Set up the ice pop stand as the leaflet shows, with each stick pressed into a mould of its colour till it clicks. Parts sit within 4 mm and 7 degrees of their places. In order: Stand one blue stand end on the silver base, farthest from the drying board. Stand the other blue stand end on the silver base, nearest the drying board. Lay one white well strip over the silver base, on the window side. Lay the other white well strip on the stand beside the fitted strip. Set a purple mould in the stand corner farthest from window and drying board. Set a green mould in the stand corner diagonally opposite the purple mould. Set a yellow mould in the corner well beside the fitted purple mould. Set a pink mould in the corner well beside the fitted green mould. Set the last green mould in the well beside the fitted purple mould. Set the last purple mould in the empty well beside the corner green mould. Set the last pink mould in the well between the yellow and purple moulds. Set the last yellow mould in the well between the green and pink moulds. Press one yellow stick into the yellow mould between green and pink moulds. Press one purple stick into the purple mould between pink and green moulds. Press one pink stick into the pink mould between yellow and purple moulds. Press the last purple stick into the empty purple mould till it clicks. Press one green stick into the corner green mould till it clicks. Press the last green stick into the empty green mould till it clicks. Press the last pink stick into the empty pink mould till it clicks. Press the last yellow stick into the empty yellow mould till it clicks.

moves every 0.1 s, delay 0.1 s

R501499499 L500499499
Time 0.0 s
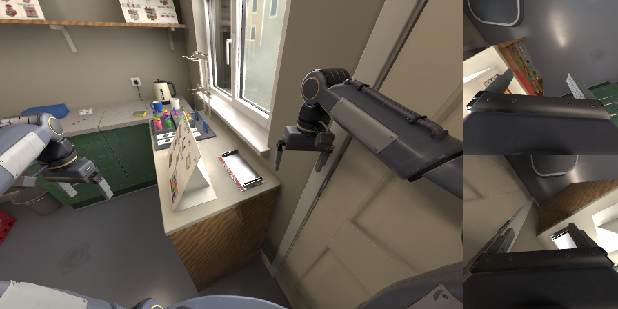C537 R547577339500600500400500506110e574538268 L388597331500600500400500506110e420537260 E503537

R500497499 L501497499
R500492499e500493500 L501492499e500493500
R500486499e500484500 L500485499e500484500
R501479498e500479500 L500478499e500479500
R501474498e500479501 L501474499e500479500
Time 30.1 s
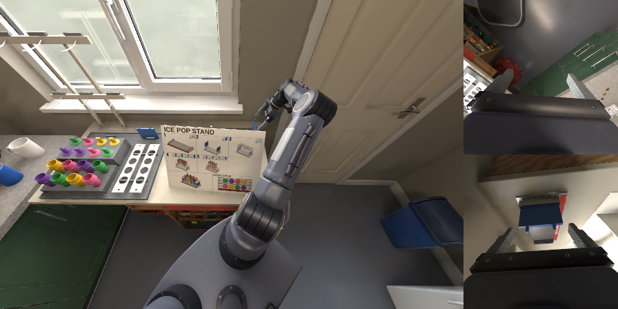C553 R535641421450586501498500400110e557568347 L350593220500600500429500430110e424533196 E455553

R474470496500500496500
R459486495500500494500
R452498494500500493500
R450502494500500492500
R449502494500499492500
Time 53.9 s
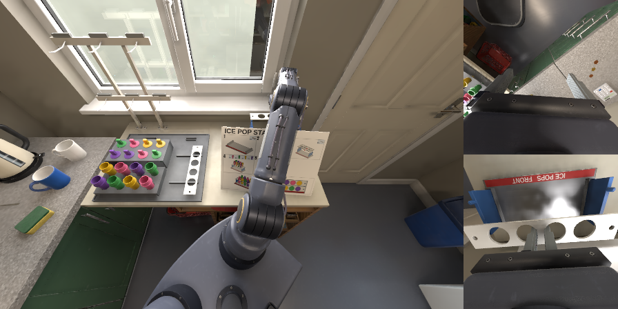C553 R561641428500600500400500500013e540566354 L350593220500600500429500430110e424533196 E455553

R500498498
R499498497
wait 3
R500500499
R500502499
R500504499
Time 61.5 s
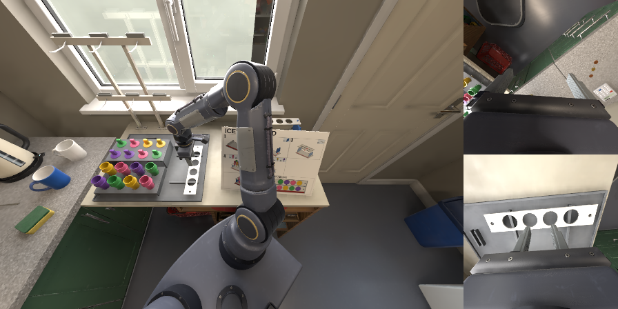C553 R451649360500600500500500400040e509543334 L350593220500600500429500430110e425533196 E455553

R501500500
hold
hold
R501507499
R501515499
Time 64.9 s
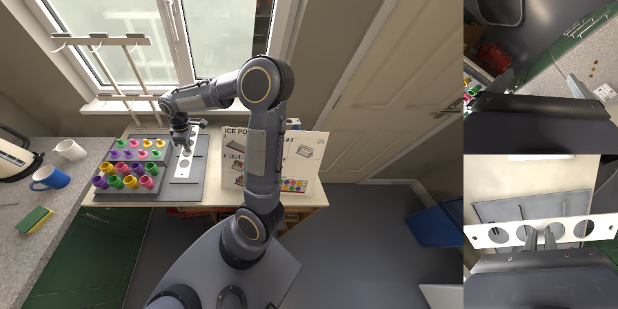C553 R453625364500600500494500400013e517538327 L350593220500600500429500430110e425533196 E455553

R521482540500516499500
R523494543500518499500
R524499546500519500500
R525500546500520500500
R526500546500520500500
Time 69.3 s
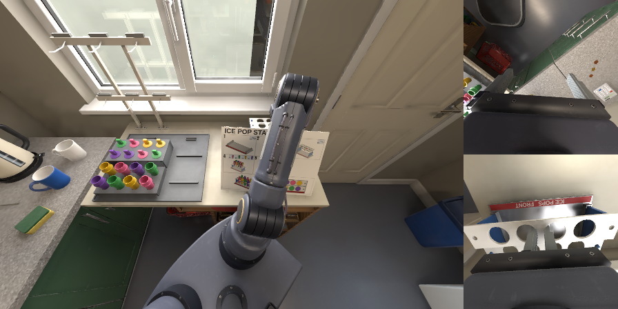C553 R561645413499600500400499500013e539555344 L350593221500600500429500430110e424533196 E455553

R500504499
R500505499
R501504499
R501504499
R501504499
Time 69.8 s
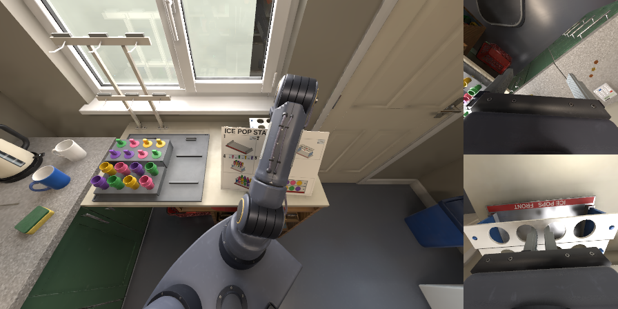C553 R561648412499600500400499500013e540556345 L350593220500600500429500430110e424533196 E455553

R500504499
R500503499
R501499499
hold
R500499499
hold
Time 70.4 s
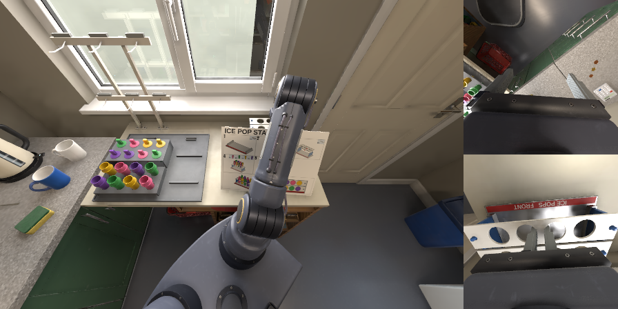C553 R561649413500600500400500500013e540556346 L350593221500600500429500430110e424533196 E455553

hold
hold
R501499498500500500527
hold
hold
R500499499
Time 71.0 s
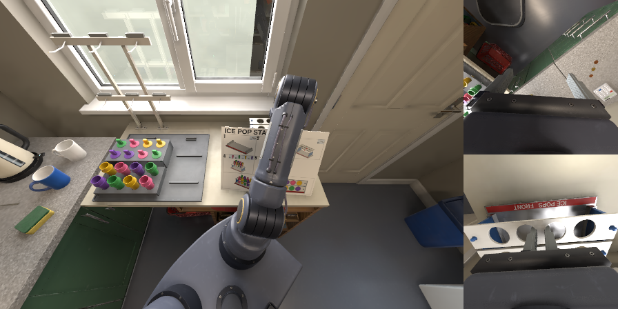C553 R561649412500600500400500500021e540556346 L350593221500600500429500430110e424533196 E455553

hold
hold
hold
R500491499
R501480499500500500512
R501466499
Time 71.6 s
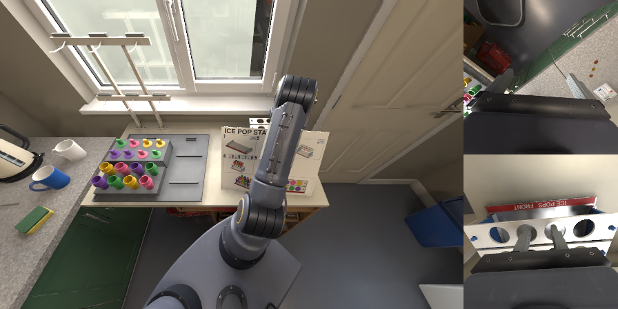C553 R560648412500600500400500500040e539555345 L350593220500600500429500430110e424533196 E455553

R499455498
R493450496
R484454493500498500500
R471465488500496500500
R459482483500495500500
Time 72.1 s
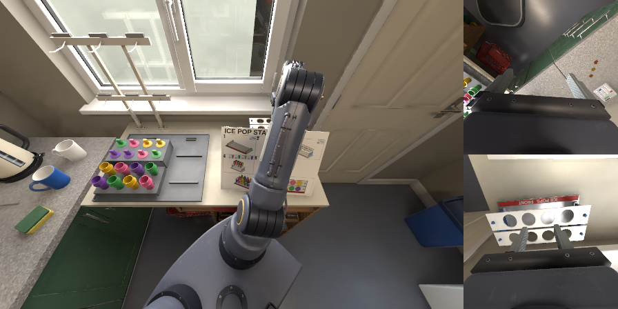C553 R556624411500600500400500498052e536546335 L350593221500600500429500430110e424533196 E455553

R453494481500494500500
R451501481500493500500
R452504481500493500500
R451504481500494501500
R451504481500494501500
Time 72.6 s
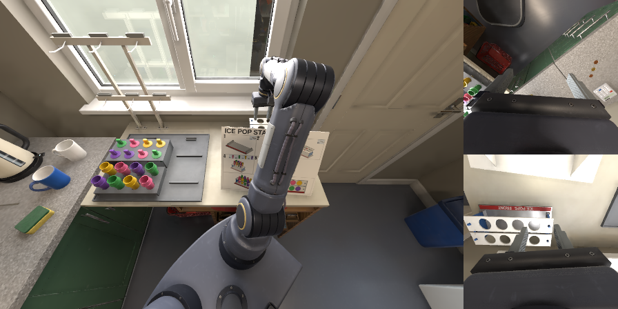C553 R532622402500600500401500487052e533540327 L350593221500600500429500430110e424533196 E455553

R452504481500493500500
R451504481499493500500
R451503481499494501500
R452504481500494501500
R451504481500493500500
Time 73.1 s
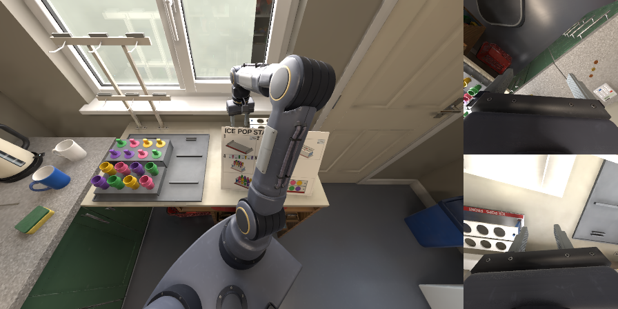C553 R505625392500600500403500476052e530537324 L350593221500600500429500430110e425533196 E455553

R451504481500493500500
R451504481500494500500
R452504481500494500500
R451504481500493501500
R452504481500493501500
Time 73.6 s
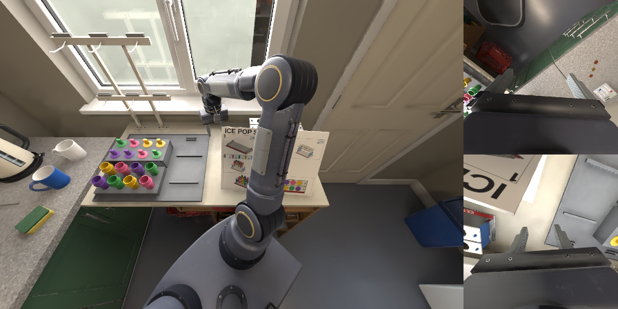C553 R477627382500600500407500464052e523538327 L350593220500600500429500430110e425533196 E455553

R452503481500494500500
R452503481500494500500
R452504482500494501500
R452504482500493501500
R453504482500493500500
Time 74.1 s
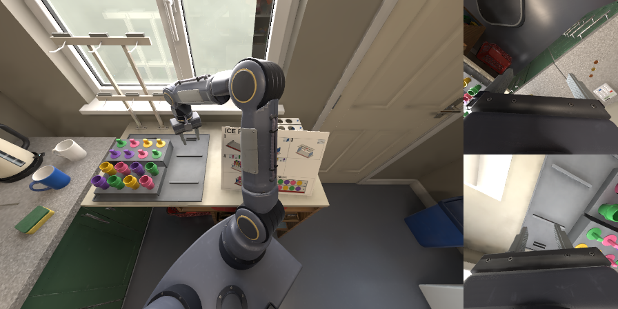C553 R447630371500600500413500451052e507542332 L350593220500600500429500430110e425533196 E455553

R451504481500493500500
R451504481500494501500e467514506
R453504482500494501500e467515505
R453504482500493501500e464517501
R451504481500493500500e461519498
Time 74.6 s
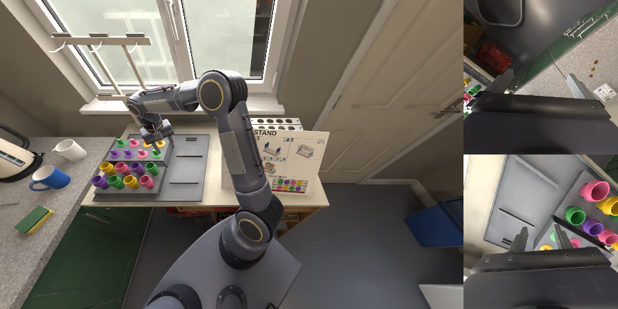C553 R420632361500600500419500441052e488550334 L350593220500600500429500430110e425533196 E455553

R451504481500494500500
R452504481500494501500
R456504483501494501500
R464503486501495501500
R476502490500496500500
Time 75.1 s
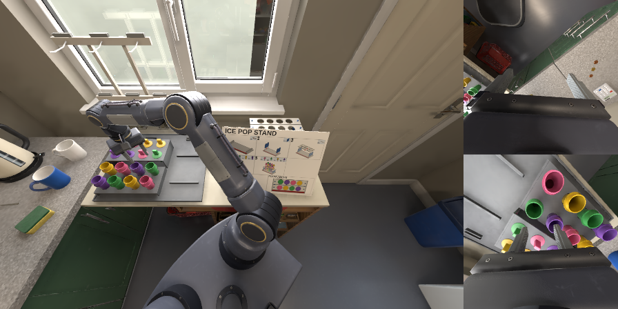C553 R394635352500600500427500432052e467562330 L350593220500600500429500430110e425533196 E455553

R488500495
hold
R501499500
hold
hold
hold
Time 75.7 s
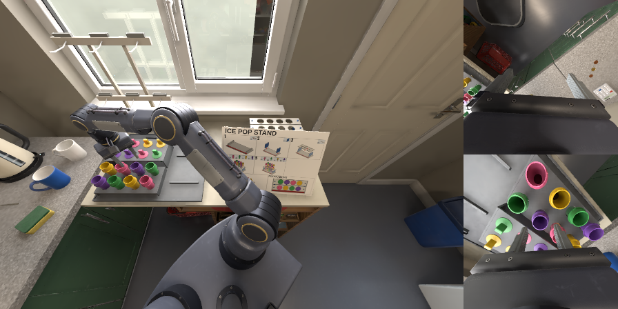C553 R389635350501600500429500430052e464564329 L350593220500600500429500430110e425533196 E455553

hold
R503500501
hold
R502499501
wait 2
R501508500
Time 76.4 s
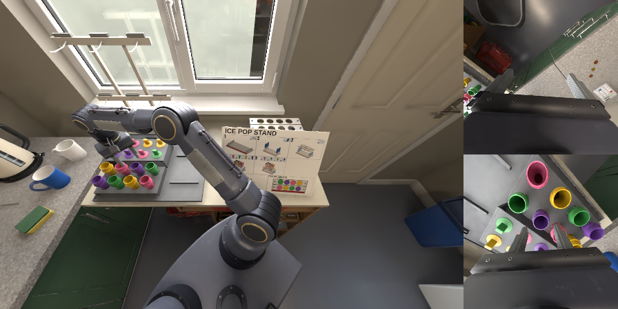C553 R389635350500600500429500430052e464564330 L350593220500600500429500430110e425533196 E455553

R501518500500500501500
R502524500
R502525500
R502520500
R502514501
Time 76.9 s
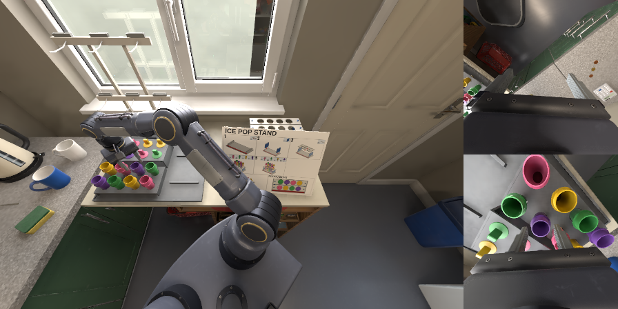C553 R389646350500600500429500430052e463567331 L350593220500600500429500430110e425533196 E455553

R502507500
hold
R501499500
R501499500500500500460
R501499500500500500460
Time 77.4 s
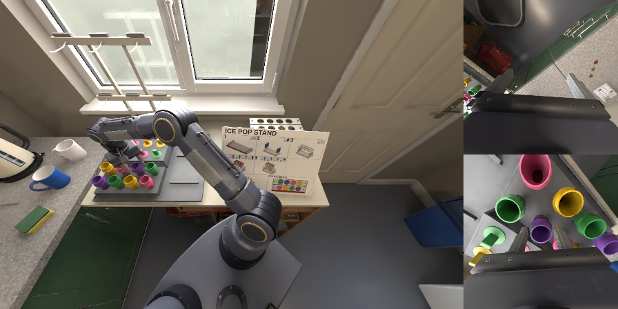C553 R389649350500600500429500430052e462568331 L350593220500600500429500430110e425533196 E455553

R501499500500500500460
hold
R502499500
R502499500500500500460
hold
hold
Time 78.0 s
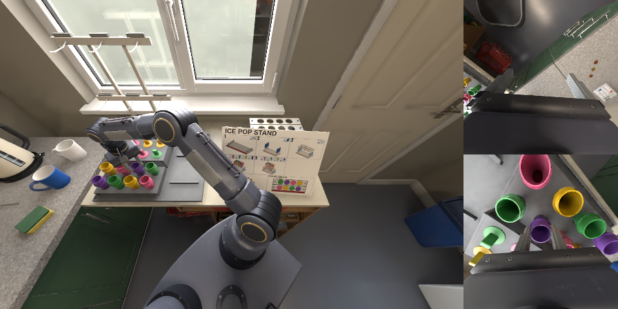C553 R389649350500600500429500430037e462568331 L350593220500600500429500430110e425533196 E455553

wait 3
R501491500
R501482500
R502470500
R502461500
R501455500
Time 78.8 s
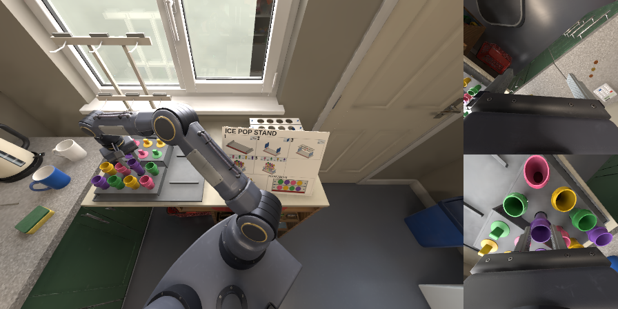C553 R389637350500600500429500430037e464564330 L350593220500600500429500430110e425533196 E455553

R501456499
R502457500
R502458500
R502469500
R502480501
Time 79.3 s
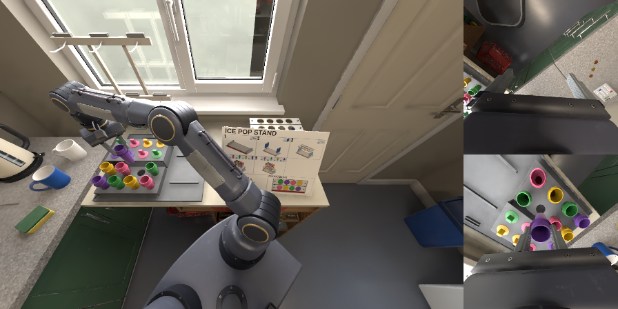C553 R389615350500600500429500430037e464561326 L350593220500600500429500430110e425533196 E455553

R506491508
R511498516
R517502527499500500500
R522503534498499500500
R526503537498499500500
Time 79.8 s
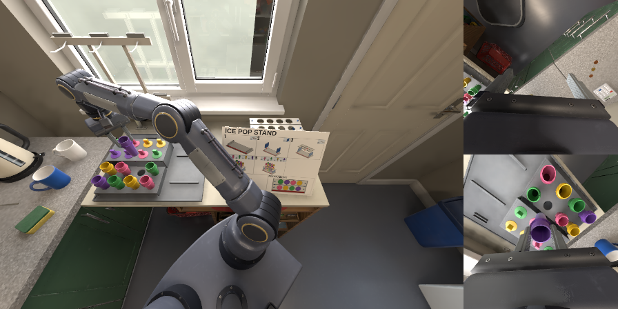C553 R394614359500600499429499429037e466562329 L350593220500600500429500430110e425533196 E455553

R527502535498500500500
R528502534
R529503535499500501500
R530503533e518503519
R531503532499500500500
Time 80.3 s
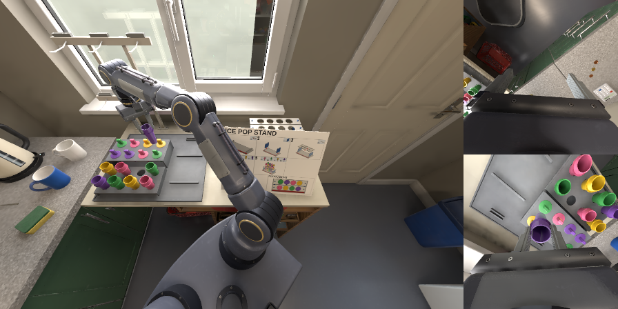C553 R409615379499600496429497429037e474562338 L350593220500600500429500430110e425533196 E455553

R532503530
R533502530499500500500
R535502529499500501500
R535503527499500501500
R536502526
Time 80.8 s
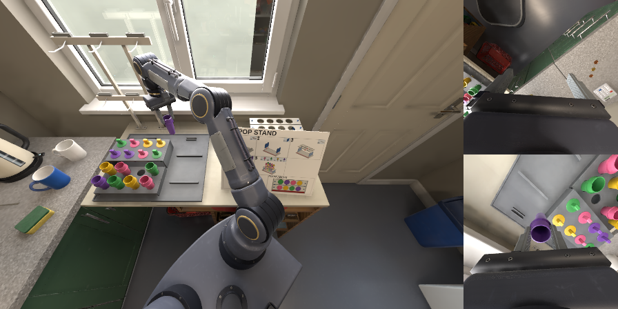C553 R428617397499600493430494429037e487563347 L350593220500600500429500430110e425533196 E455553

R537503525499500500500
R537502523
R539502523499500501500
R539502521
R540502520
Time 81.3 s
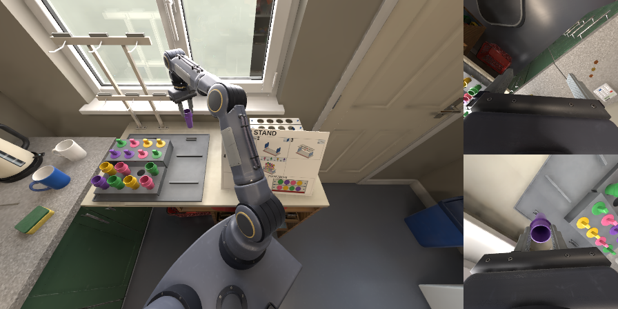C553 R447619409497600492430492429037e495564351 L350593220500600500429500430110e425533196 E455553

R541501519500500500500
R541501517
R542501516500500501500
R543501515
R542501513
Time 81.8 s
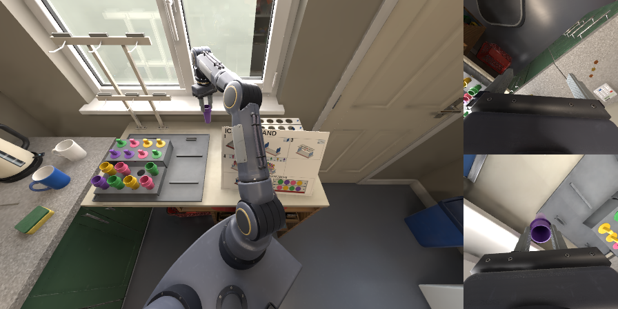C553 R469620419496600491430491429037e506564354 L350593220500600500429500430110e425533196 E455553

R543500511
R544499510
R544500509
R544499507501500501500
R544498506
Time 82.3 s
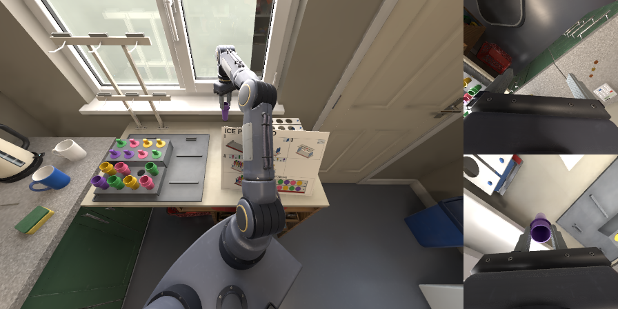C553 R495621426496600492430491429037e520563355 L350593220500600500429500430110e425533196 E455553

R544498504
R545499503501501500500
R545498501
R545497500
R545497498501500499500
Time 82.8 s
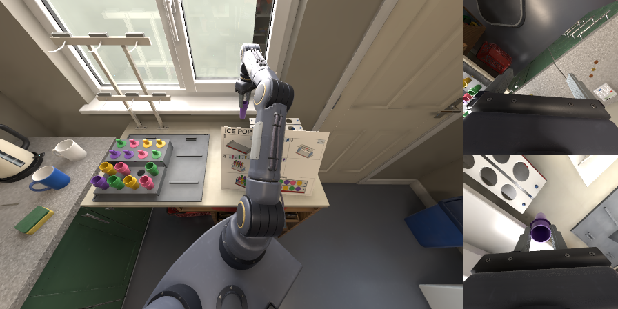C553 R517620427495600493430491430037e528562354 L350593220500600500429500430110e425533196 E455553

R544497497
R544496495502500499500
R544495494
R544495492
R544495491501501499500
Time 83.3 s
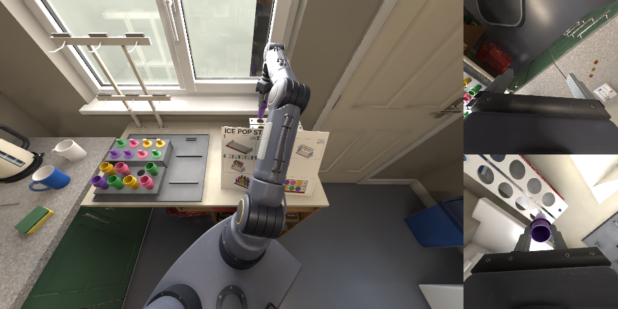C553 R541618426496600495429494429037e538561351 L350593220500600500429500430110e425533196 E455553

R543494489502501499500
R542493488502500499500
R542492487e517498490
R541493485501500499500e517498490
R540493484502500498500
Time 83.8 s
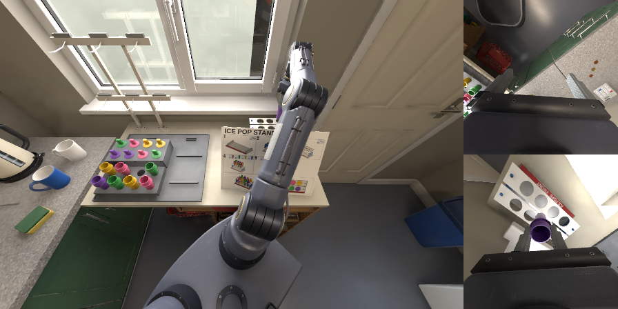C553 R565615420497600498429496430037e547559345 L350593220500600500429500430110e424533196 E455553

R539492483
R531492485501500499500
R522496489501500499500
R511504494
R504513497
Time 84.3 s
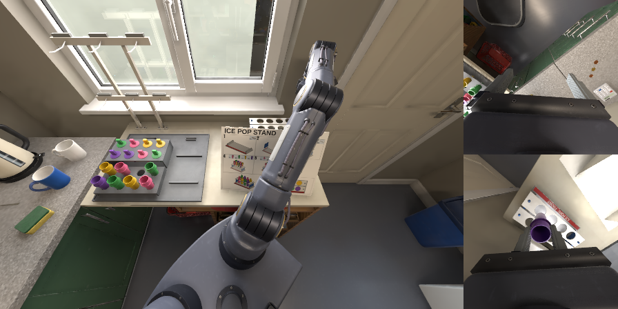C553 R582614413500600500429500430037e553557340 L350593221500600500429500430110e424533196 E455553

R500516499
R500514499
R500508499
hold
hold
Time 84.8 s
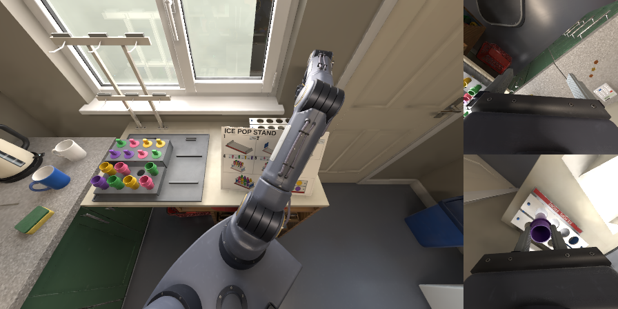C553 R582620413500600500429500430037e553557340 L350593220500600500429500430110e424533196 E455553

hold
hold
R500499498
R499499497
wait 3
R500508499
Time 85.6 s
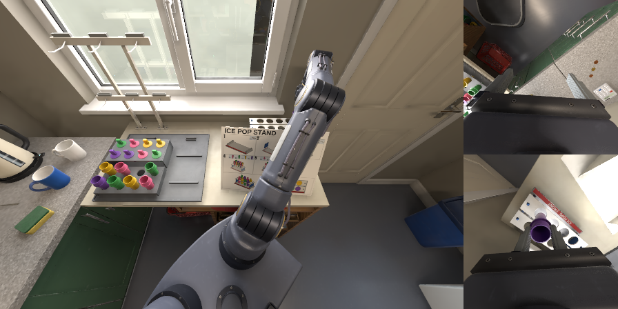C553 R581620412500600500429500430037e553556339 L350593221500600500429500430110e424533196 E455553

R499518499
R500524499
R500527499
R500528498
R500527498
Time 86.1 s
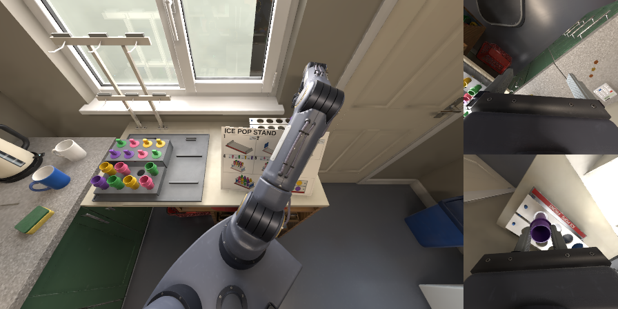C553 R581632412500600500429500430037e554558340 L350593221500600500429500430110e424533196 E455553

R500525499
R500523499
R500517499
R500511499
hold
